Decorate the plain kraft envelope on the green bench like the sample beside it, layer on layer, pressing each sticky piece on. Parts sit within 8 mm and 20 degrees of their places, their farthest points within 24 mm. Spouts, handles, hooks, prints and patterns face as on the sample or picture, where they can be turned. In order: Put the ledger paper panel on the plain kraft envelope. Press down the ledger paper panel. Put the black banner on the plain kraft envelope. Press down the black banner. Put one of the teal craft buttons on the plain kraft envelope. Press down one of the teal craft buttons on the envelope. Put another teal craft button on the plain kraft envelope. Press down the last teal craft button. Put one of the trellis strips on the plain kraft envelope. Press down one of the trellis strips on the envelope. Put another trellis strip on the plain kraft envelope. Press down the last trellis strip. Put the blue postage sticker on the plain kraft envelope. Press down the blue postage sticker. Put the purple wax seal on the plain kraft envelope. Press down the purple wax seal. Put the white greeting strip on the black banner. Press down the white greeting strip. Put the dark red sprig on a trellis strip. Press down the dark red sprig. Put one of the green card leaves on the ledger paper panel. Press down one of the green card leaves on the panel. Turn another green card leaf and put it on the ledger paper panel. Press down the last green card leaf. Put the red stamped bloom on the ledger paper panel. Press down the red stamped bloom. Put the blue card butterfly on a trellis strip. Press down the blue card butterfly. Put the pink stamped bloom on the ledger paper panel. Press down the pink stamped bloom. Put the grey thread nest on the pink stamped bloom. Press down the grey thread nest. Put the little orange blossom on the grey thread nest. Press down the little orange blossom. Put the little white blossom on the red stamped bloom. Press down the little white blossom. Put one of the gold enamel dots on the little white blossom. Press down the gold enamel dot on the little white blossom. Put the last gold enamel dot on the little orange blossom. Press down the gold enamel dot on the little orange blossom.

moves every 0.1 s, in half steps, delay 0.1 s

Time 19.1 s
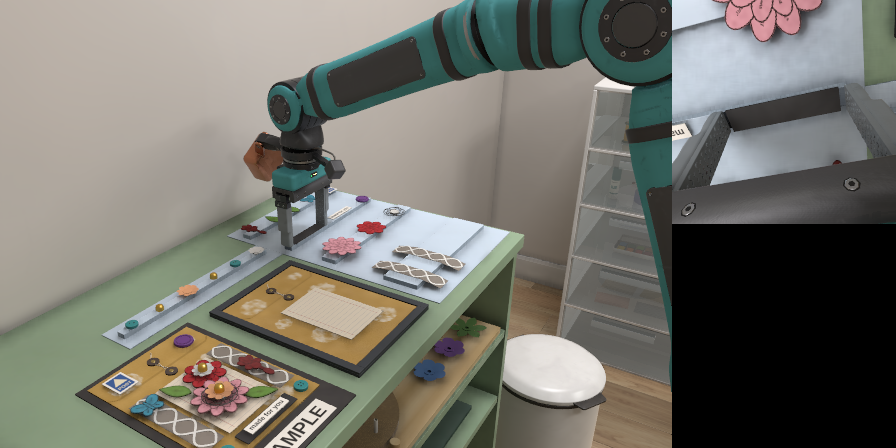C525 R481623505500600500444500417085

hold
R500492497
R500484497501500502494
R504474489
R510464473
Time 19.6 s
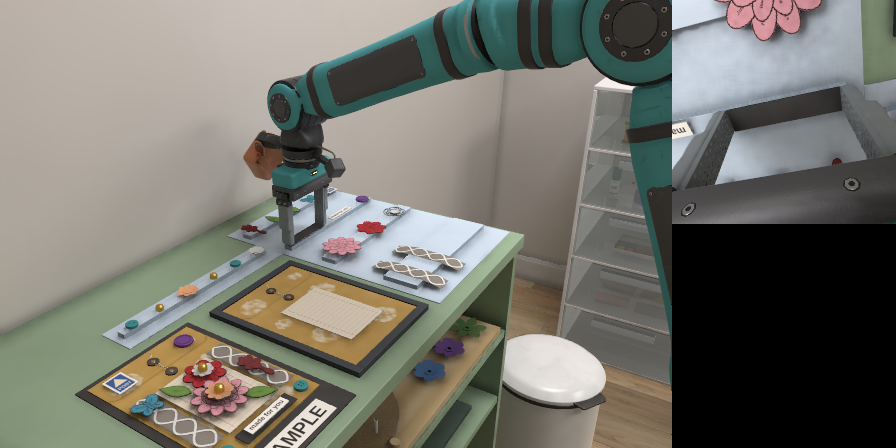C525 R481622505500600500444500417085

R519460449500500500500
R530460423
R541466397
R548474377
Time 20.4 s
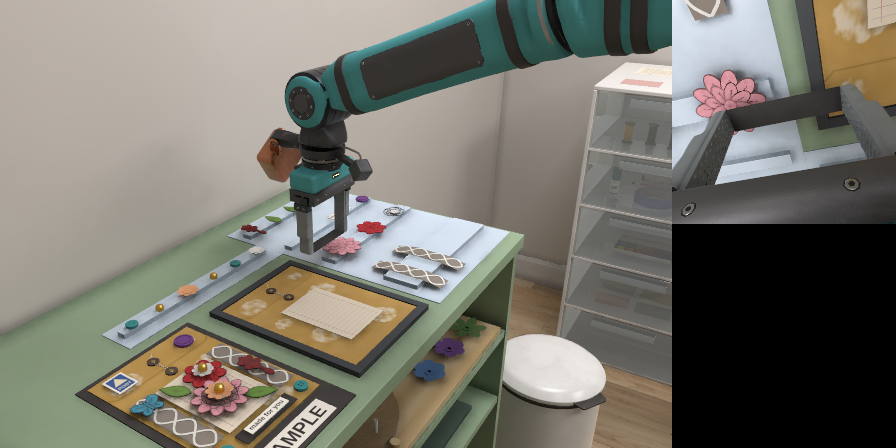C525 R492614475500600500444500417085

R557498356
R557498356
R557500361
R553502369
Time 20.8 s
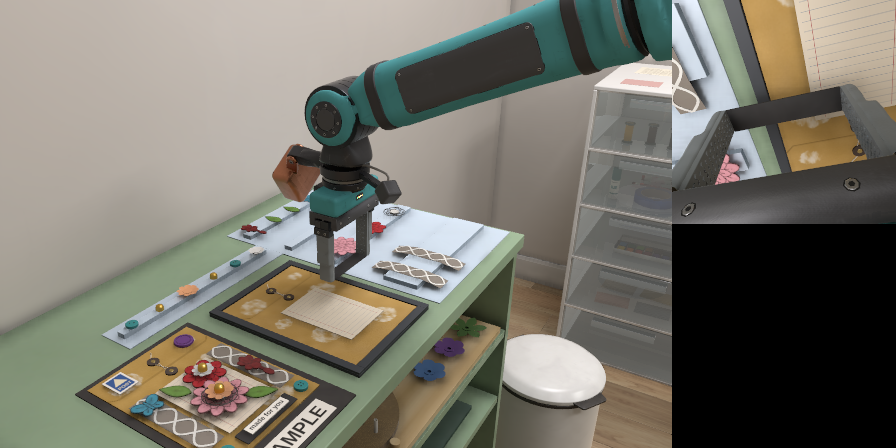C525 R499614456500600500444500417085

R546508384
R539514401
R532520422
R525526439
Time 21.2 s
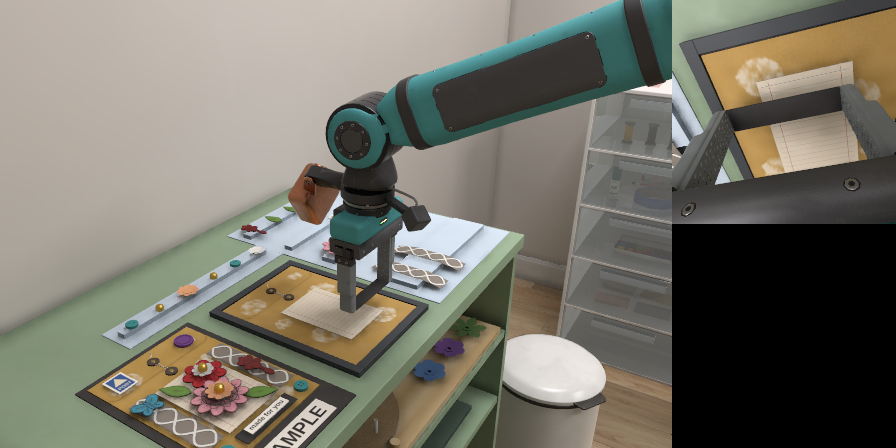C525 R506616438500600500444500417085

R518526457
R511524472
R507516485
R504508492
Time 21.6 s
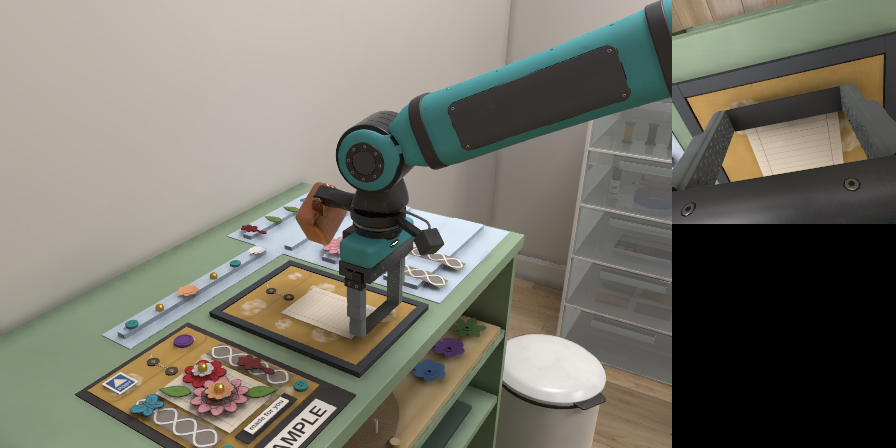C525 R509620432500600500444500417085

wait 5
R503498500
hold
hold
R503506500
R503510500
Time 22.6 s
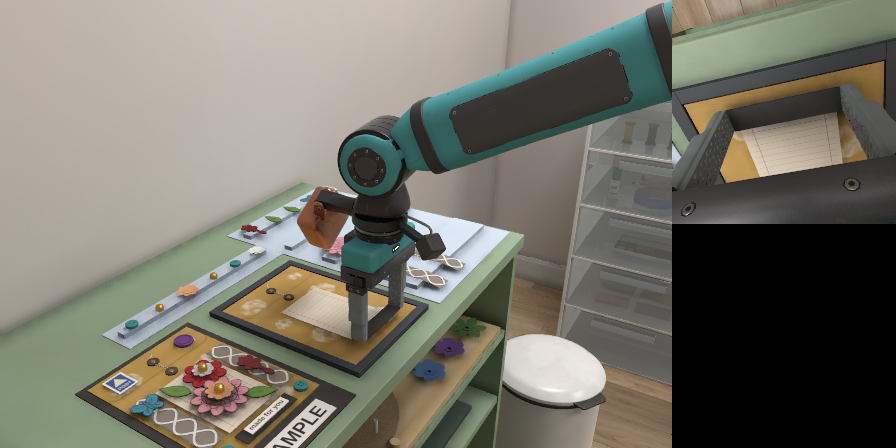C525 R509621431500600500444500417085

R503514500
R502512499
R502510499
hold
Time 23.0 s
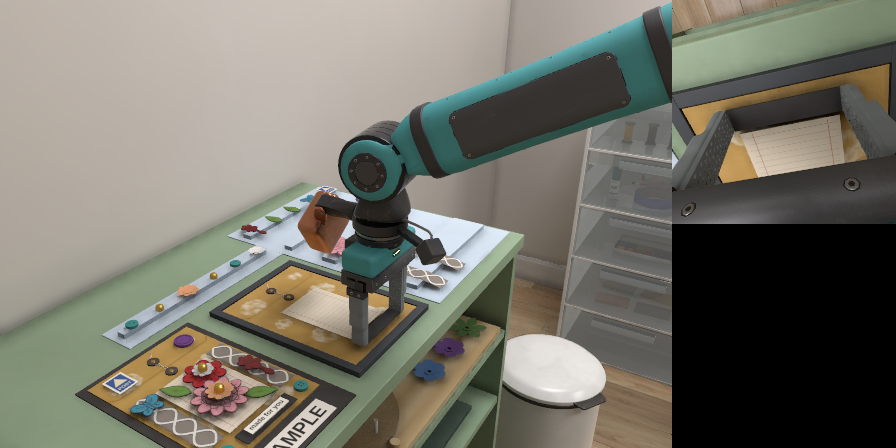C525 R509623431500600500444500417085

hold
hold
hold
R500498500500500500510
R500498500500500500506
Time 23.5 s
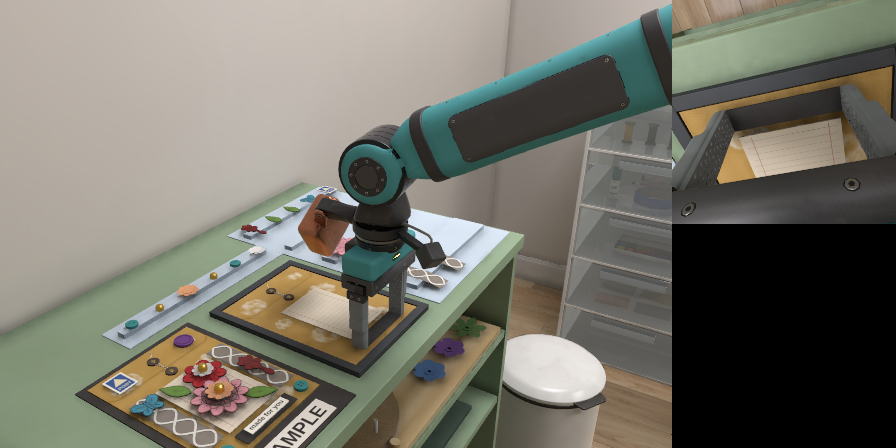C525 R509624431500600500444500417085

hold
R502498499
R502496499
R502490499
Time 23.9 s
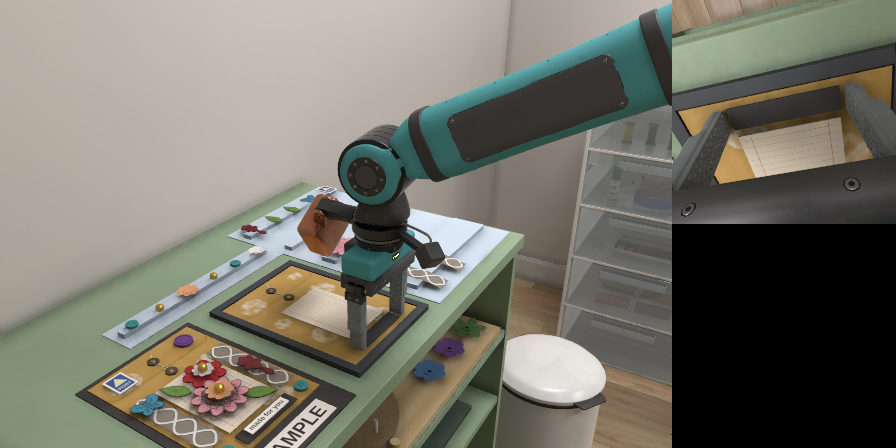C525 R509624431500600500444500417091

R502488499
hold
hold
hold
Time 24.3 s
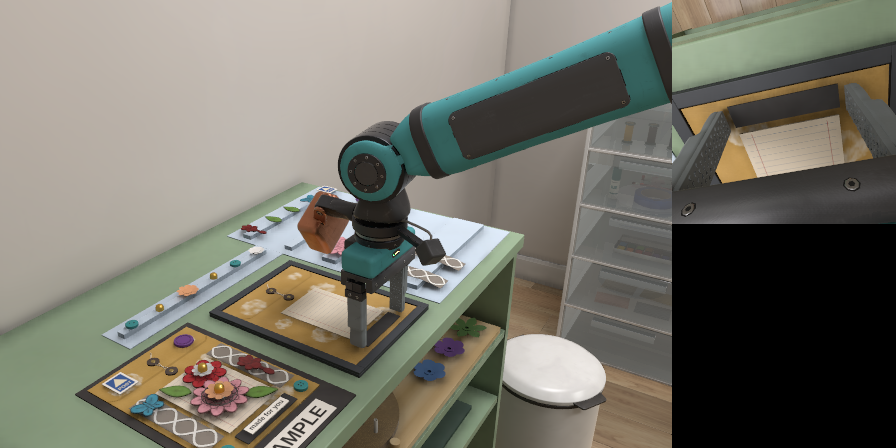C525 R509622431500600500444500417091

hold
R502496499500500500460
R502496499500500500460
R502498499500500500460
R502498499500500500460
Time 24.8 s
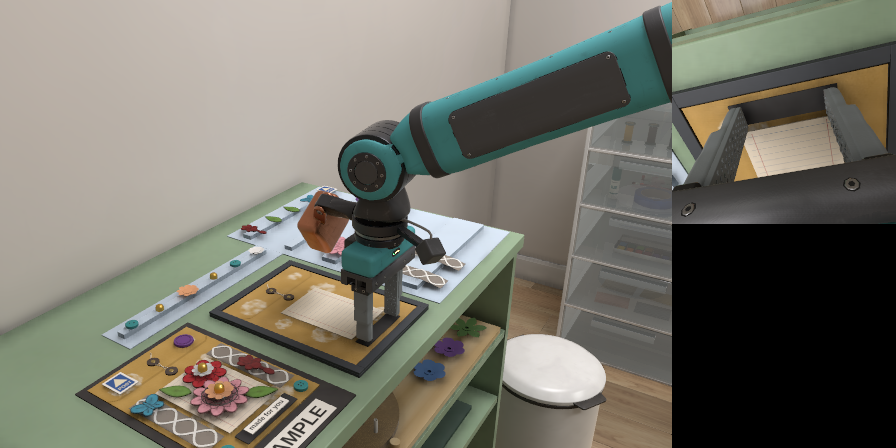C525 R509622431500600500444500417050

R503498500500500500464
hold
hold
R500498500
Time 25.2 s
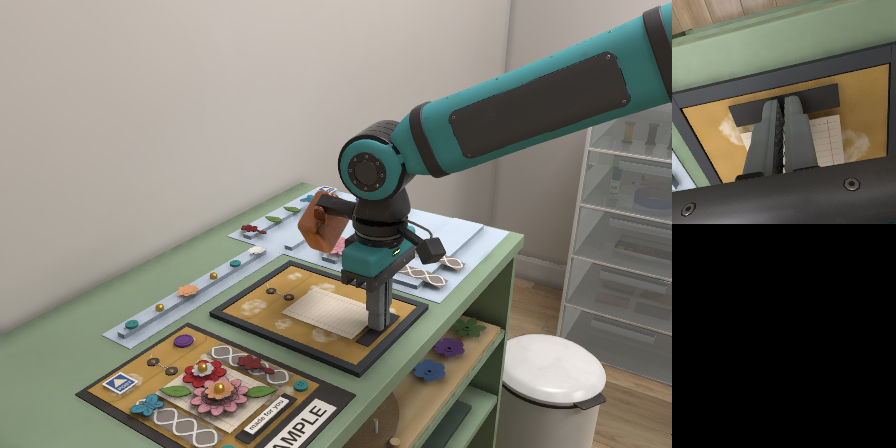C525 R509622431500600500444500417004

R500502500
R500506500
R502510499
R502510499
R502508499
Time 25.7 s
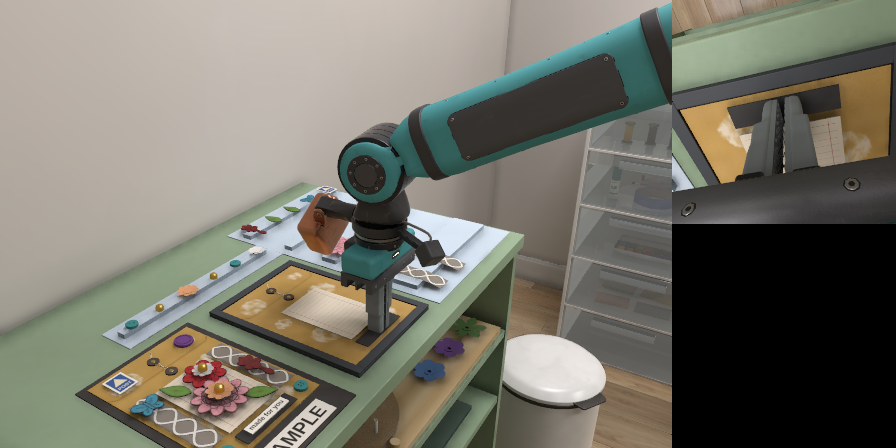C525 R509623431500600500444500417004

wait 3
R502484499
R499466498500498500500
R487450500500490500500
R470448500501480502500
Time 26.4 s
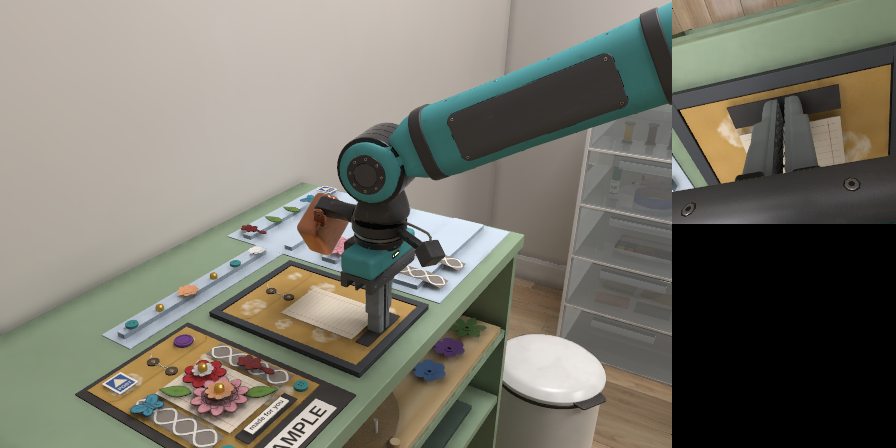C525 R509622431500600500444500417004

R441456501500470500500
R412468503500464500500
R385478503500460500500
R368486503500458500500
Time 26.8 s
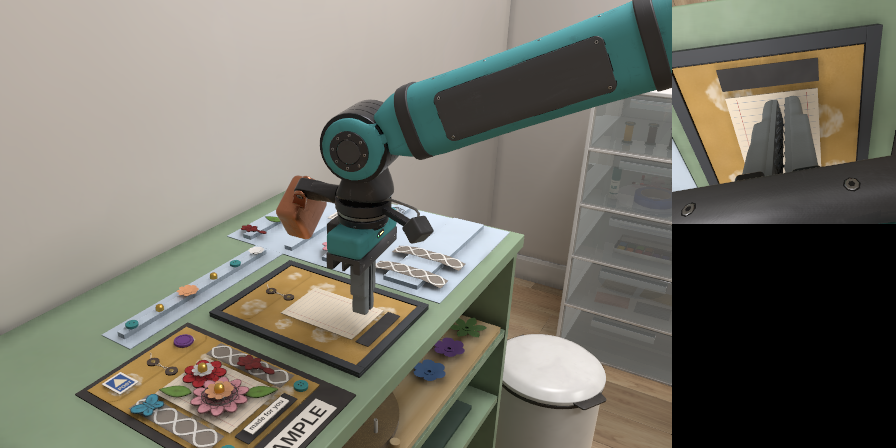C525 R502615432500600500455500411004

R357492501500458500500
R352496505498458501500
R351498503498458501500
R351498503500460503500
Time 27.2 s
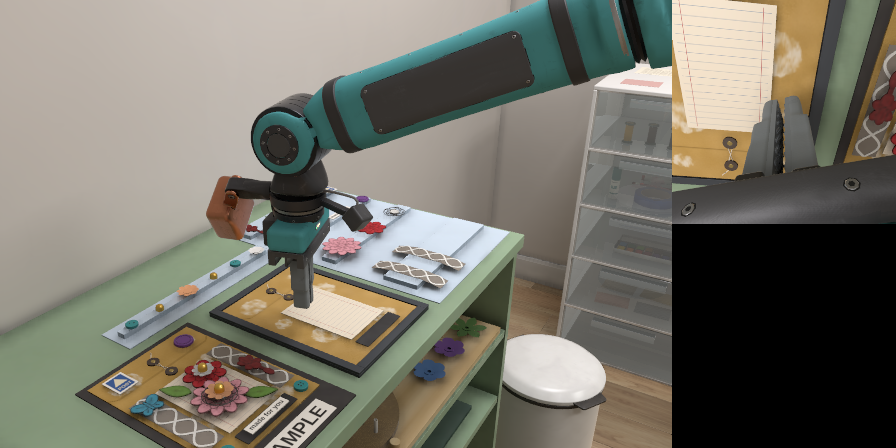C525 R481614432501600500476500403004

R351498503501460502500
R351498503501460502500
R352498505500458500500
R354500504498458501500
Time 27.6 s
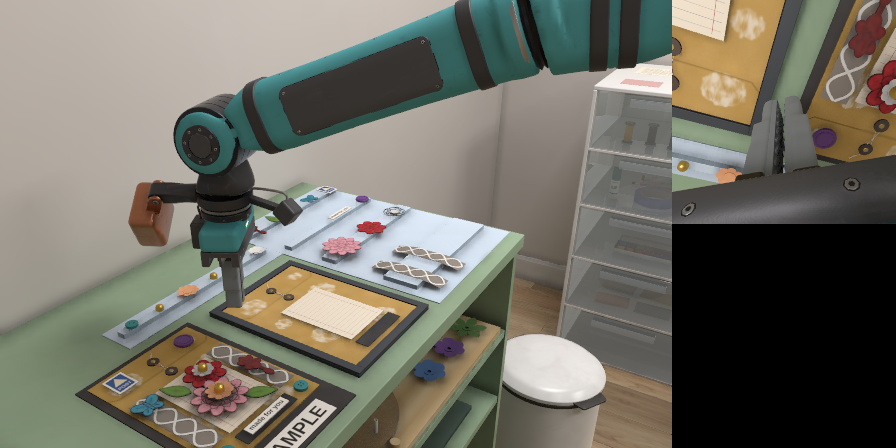C525 R458614433500600500497500400004

R362502502498458501500
R375506503498458501500
R396508504500460503500
R418508503501460502500
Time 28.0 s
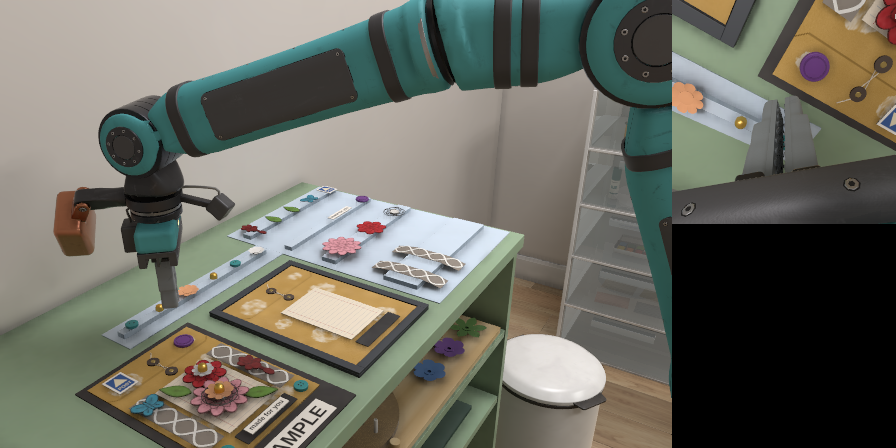C525 R437614434501600500519500402004

R443506500501462502500
R463504500500468500500
R480502500500478500500
hold
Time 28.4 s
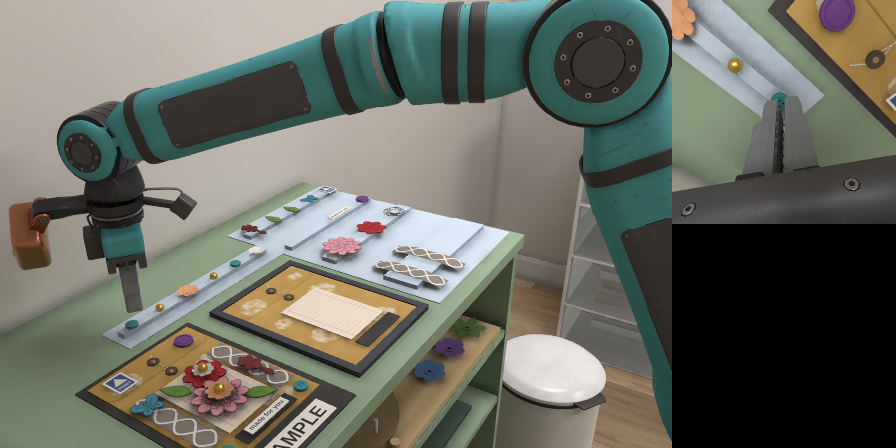C525 R426616434500600500539500408004

hold
hold
hold
R501508502498500501525
R501520502
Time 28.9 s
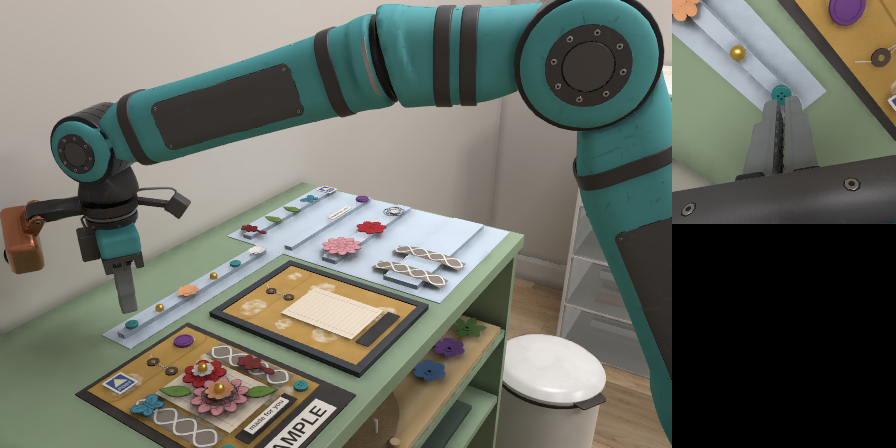C525 R424616434500600500544500410004

R500530503
R501532502
R501528502
R501520502
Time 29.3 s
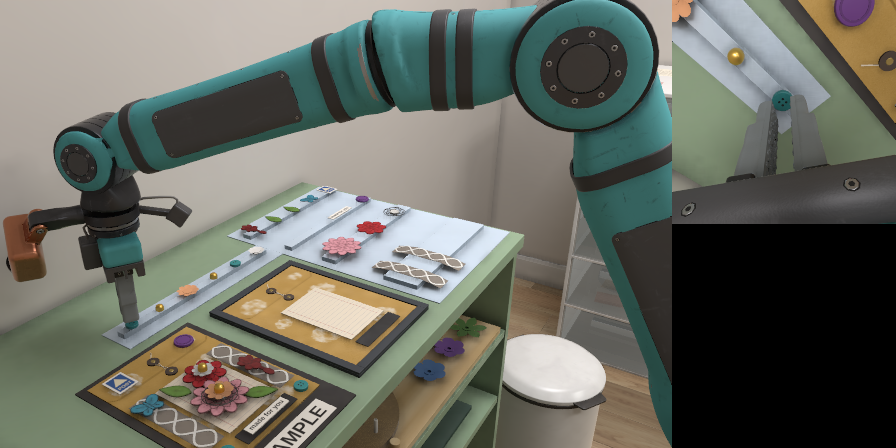C525 R424620434500600499544499410023

hold
R503504500
hold
hold
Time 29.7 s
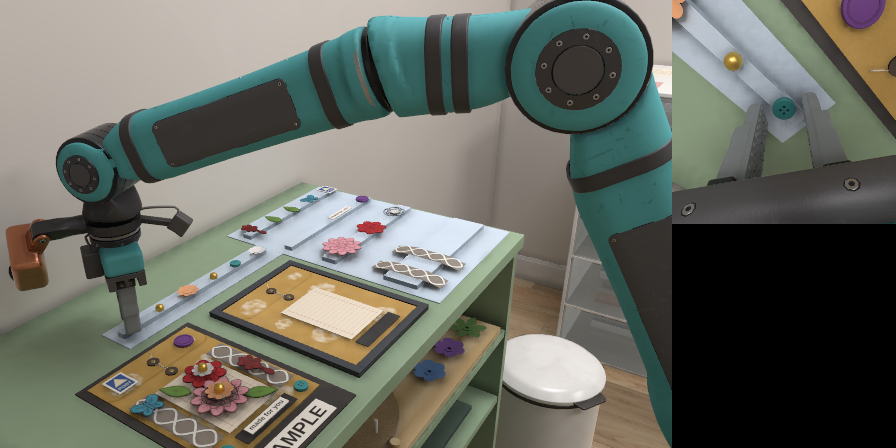C525 R424623435500600499544499410029

hold
R502498499500500500484
hold
hold
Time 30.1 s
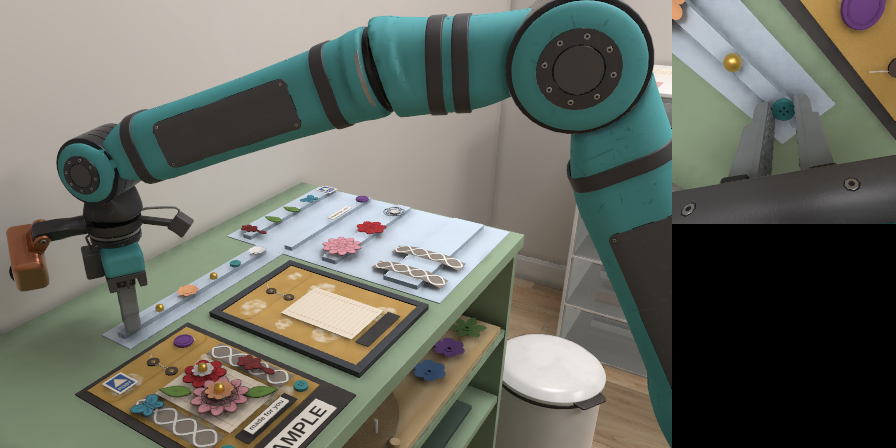C525 R424623435500600499543499410017

hold
R503496500500500500495
R503490500
R506480501
R518468497
R537460493
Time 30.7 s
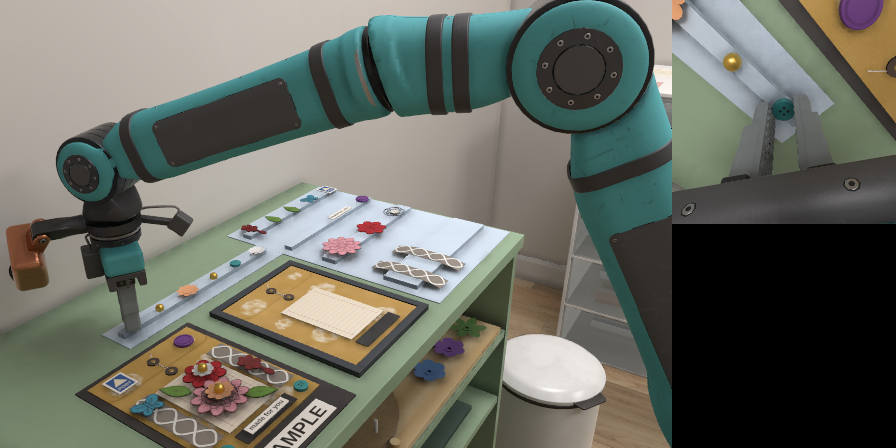C525 R424622434500600499544499410017

R567460486
R593464481
R617472476
R634478473
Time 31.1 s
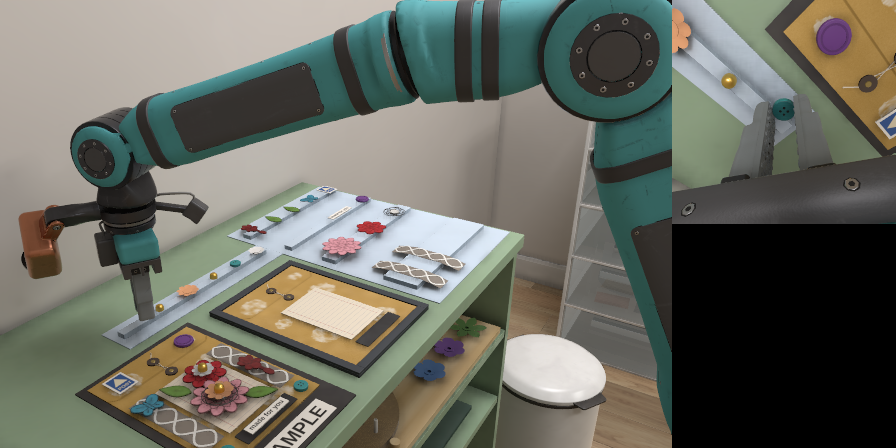C525 R432617433500600500544500410017

R645486470
R649492469
R651496468
R649498469
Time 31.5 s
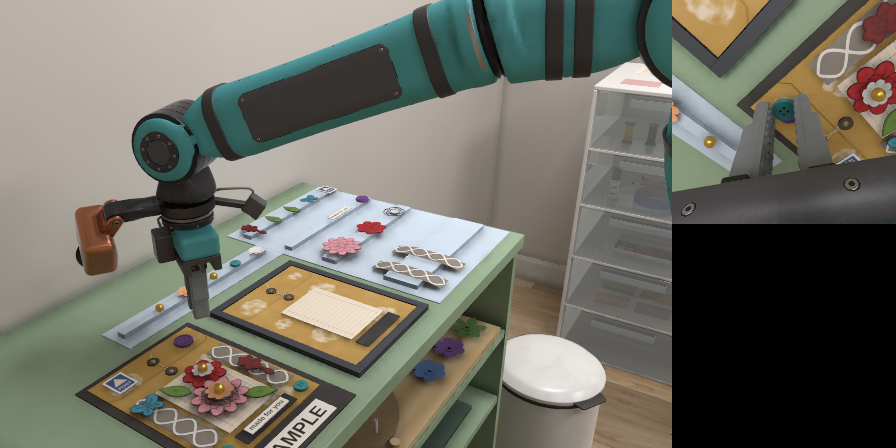C525 R452614428500600500544500410017

R649498469
R649498469
R640500471
R631504473
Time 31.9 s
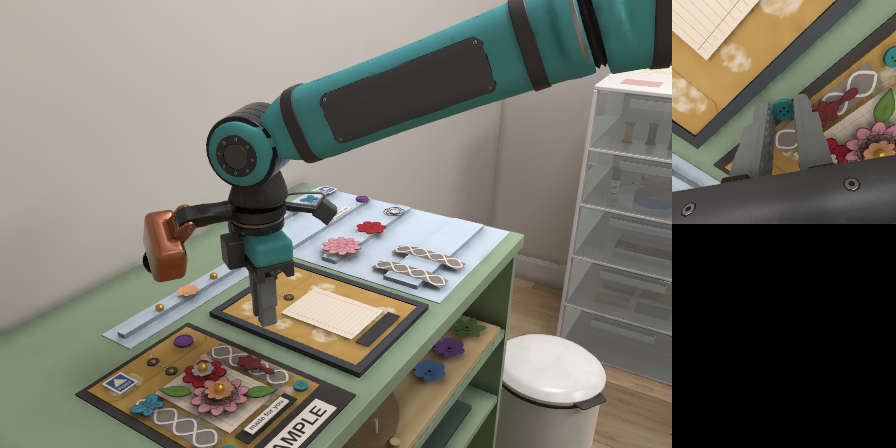C525 R475614424500600500544500410017

R612512477
R595520480
R573526484
R553528488
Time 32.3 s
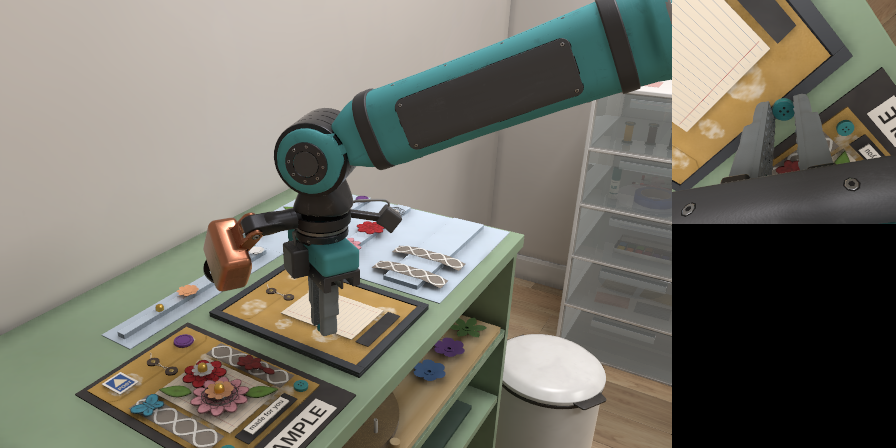C525 R493616420500600499544500410017

R537526493
R522522496
R513520498
R506518498
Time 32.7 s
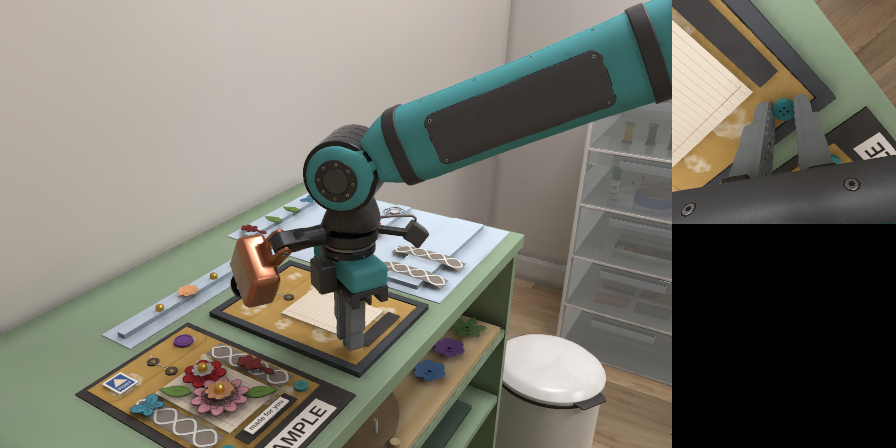C525 R500620418500600499544499410017

R503516498
R502510499
hold
hold
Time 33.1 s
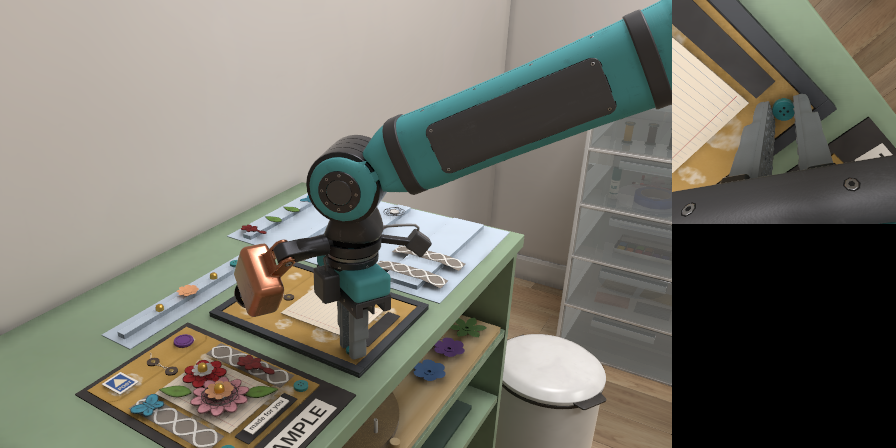C525 R500623418500600499544499410017

hold
R500498500500500500510
R500498500500500500505
hold
hold
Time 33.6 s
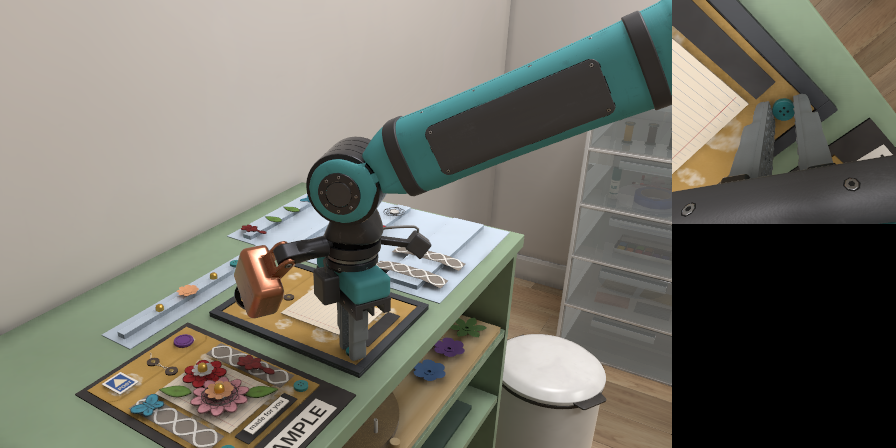C525 R500623418500600499544499410017

hold
hold
hold
R503492500
R503486500
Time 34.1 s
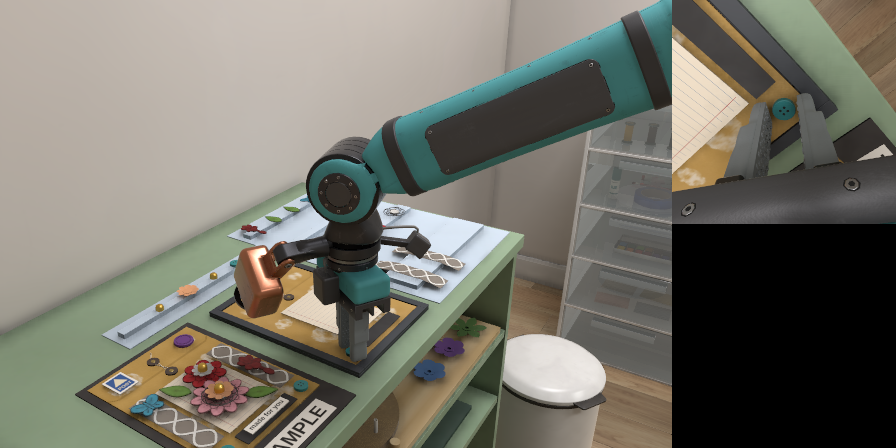C525 R500623418500600499544499410022

hold
R502490499
hold
hold
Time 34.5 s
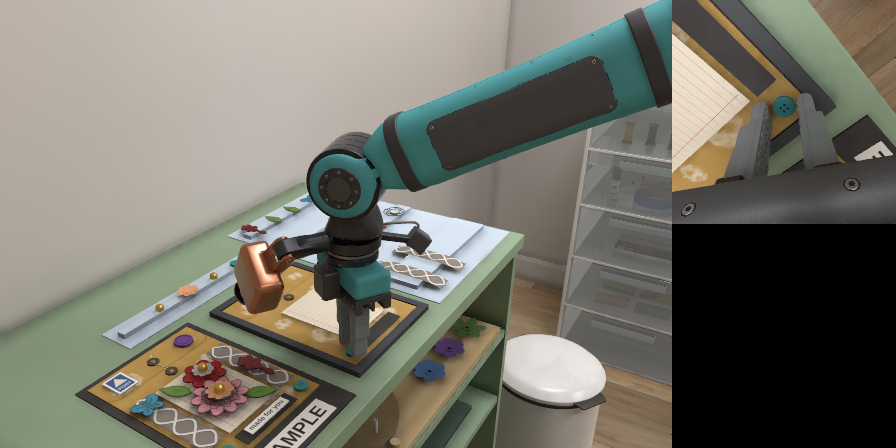C525 R500622418500600499544499410022

hold
R502498499501500502486
hold
hold
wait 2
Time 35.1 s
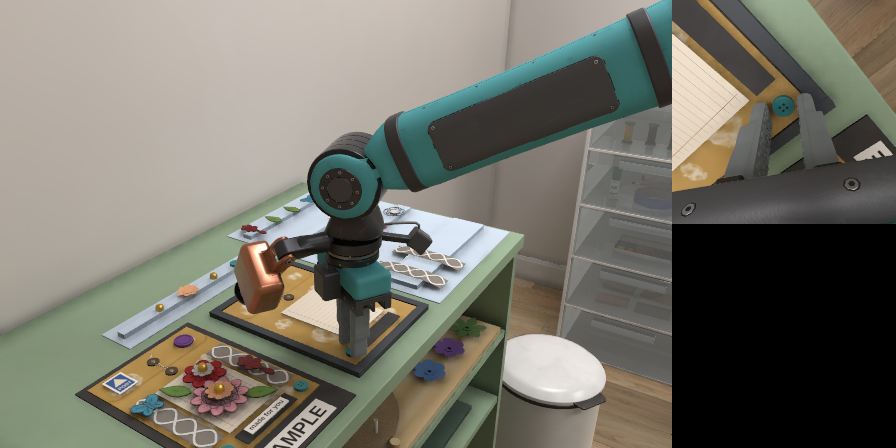C525 R500622418500600500544500410022

hold
hold
R503502500
R501506502
R501510502
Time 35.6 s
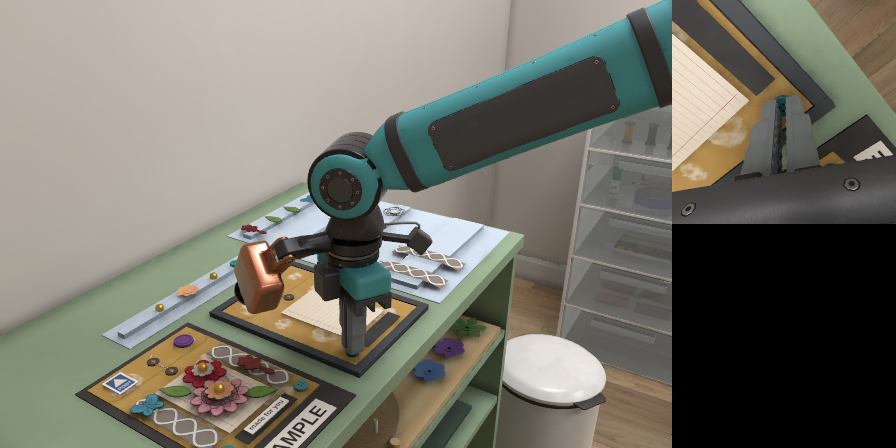C525 R500622418500600500544500410006

R500510500
R502506499
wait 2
R502486499
R500468500
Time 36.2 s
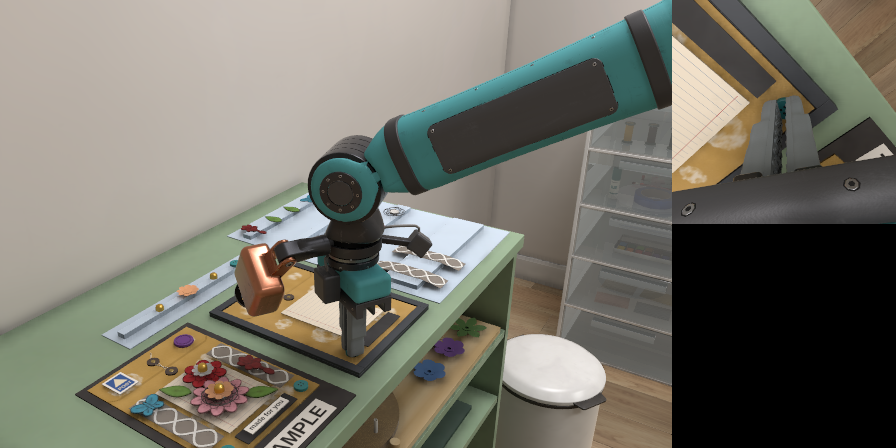C525 R500623418500600500544500410006

R493454510
R482448526
R462458550
R443468572
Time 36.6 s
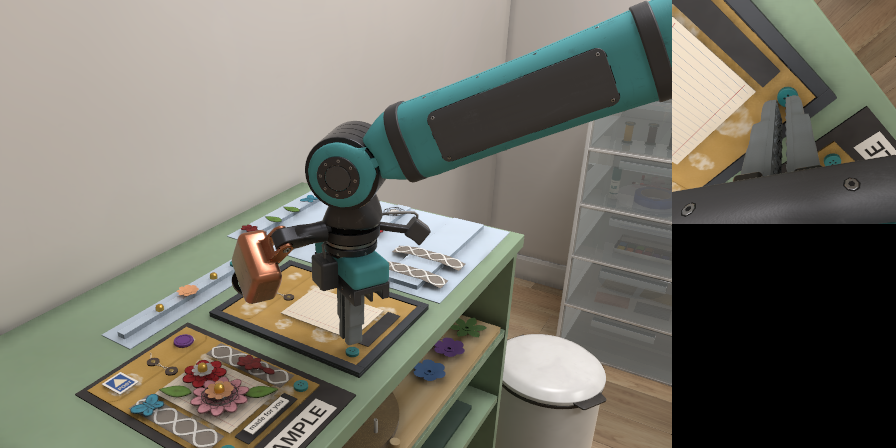C525 R499618420500600500544500410006

R427480593
R417488606
R410492617
R406496619
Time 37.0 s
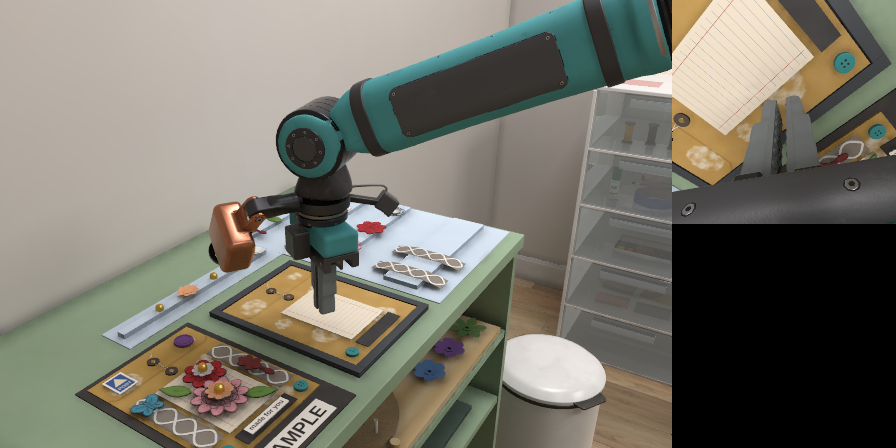C525 R489614432500600500543500410006

R406496622
R406498622
R406500622
R408502621
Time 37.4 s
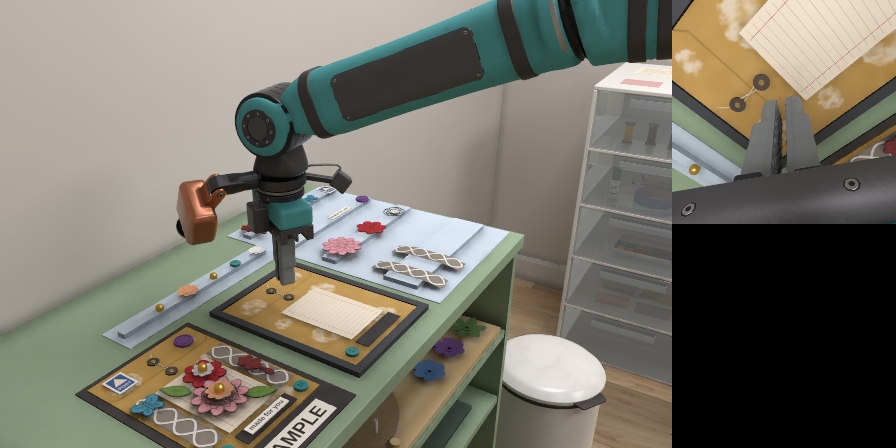C525 R475614450500600499543499410006

R413504611
R422504600
R435506583
R450506567
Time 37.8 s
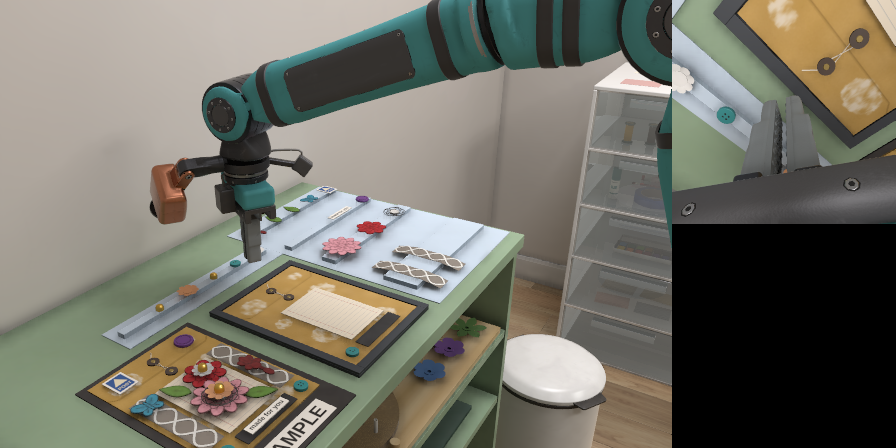C525 R461614468500600499543499410006

R464508549
R475504531
R486502515
hold
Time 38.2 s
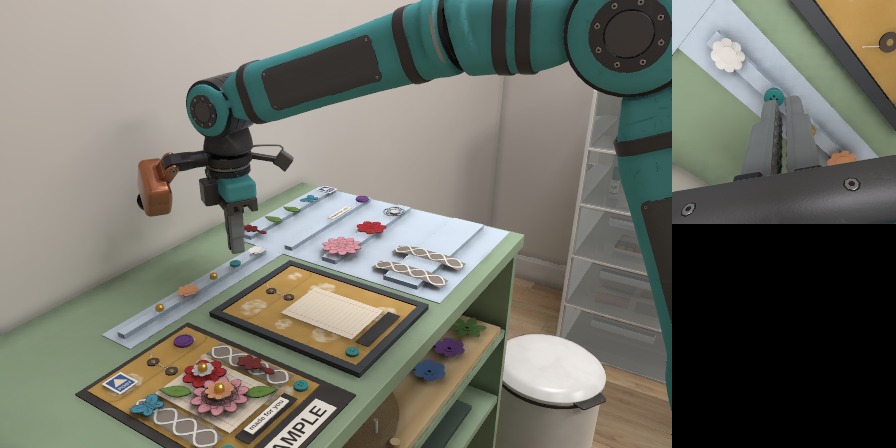C525 R454616477500600499543500410006

hold
R500500500
hold
hold
R503508500500500500523
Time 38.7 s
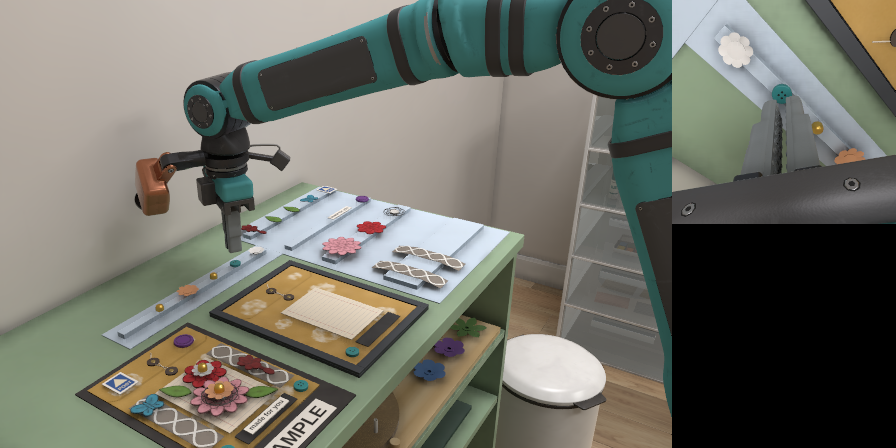C525 R453616478500600500544500410006

R503518500
R502528503
R501532502
R501528502
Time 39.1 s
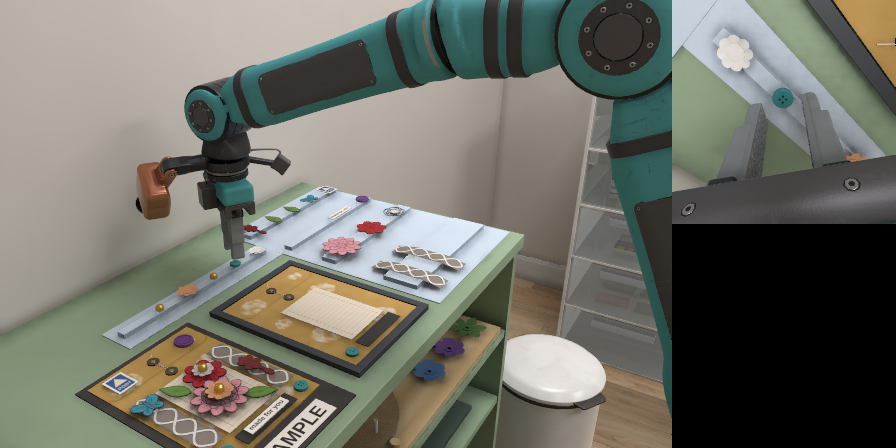C525 R454618478500600500544500410029

R500520500
R502510499
R502504499
hold
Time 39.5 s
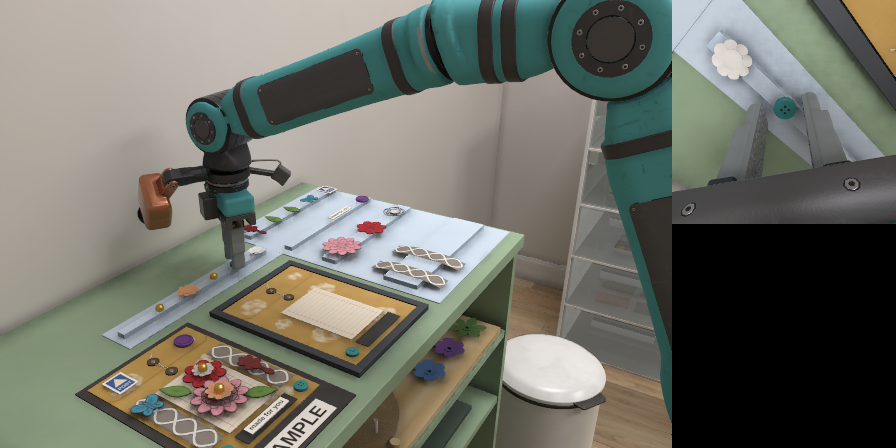C525 R453623478500600500544500410029

hold
R502498499500500500485
hold
hold
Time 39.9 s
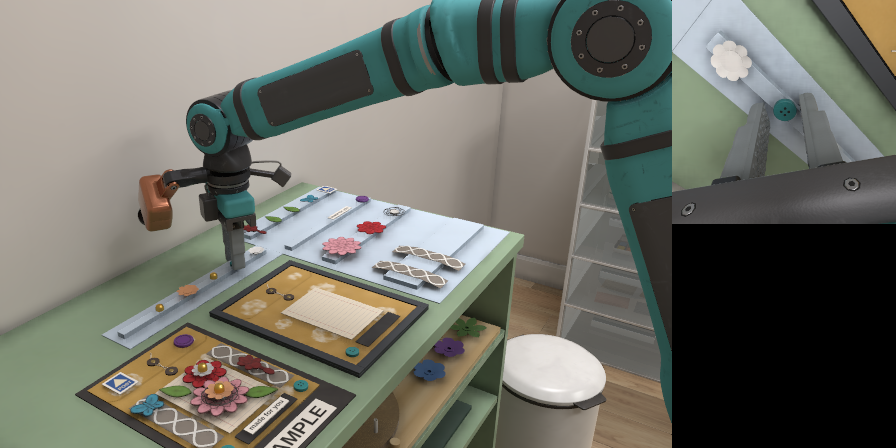C525 R454623478500600500544500410017

R502498499500500500494
R502496499
R502488499
R505480496
R516468491
R531462482
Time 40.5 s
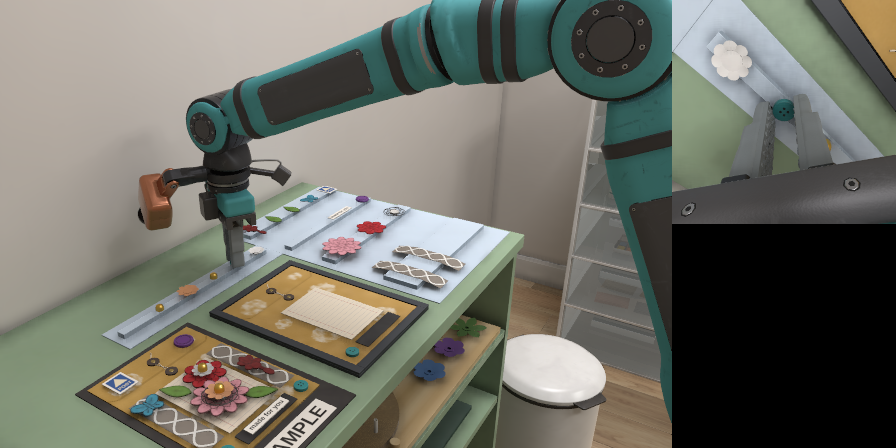C525 R454622478500600500544500410017

R556460471
R579464459
R599470449
R613480441
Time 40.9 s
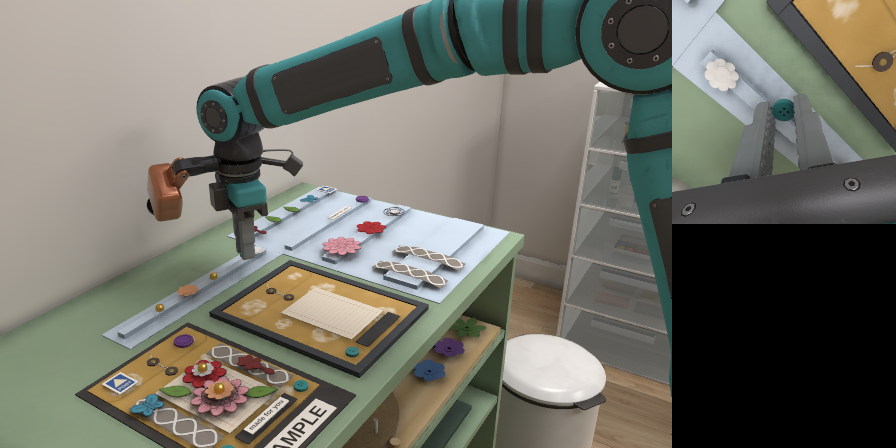C525 R460617475500600500544500410017

R621488435
R626494435
R627496433
R627496433
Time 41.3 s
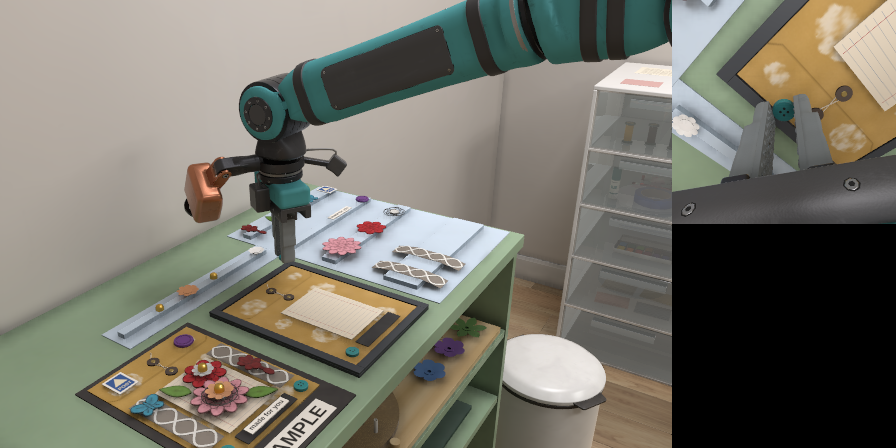C525 R477615466499600500544500410017

R627498433
R626498435
R619502439
R610504444
